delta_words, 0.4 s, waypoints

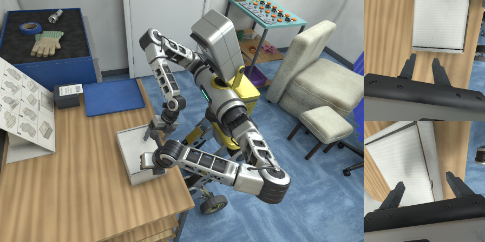R -37 804 626, -38 91 -18, 83 42 37, 91. L -51 737 437, -37 89 27, 91 30 27, 36. Base. Camera 902, 8 73 68, 99 -10 0

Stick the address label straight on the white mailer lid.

R up 10 tipaway 0 L left 15 down 1 away 18 tipnear 4 ccw 7 tipright 15 B500500500
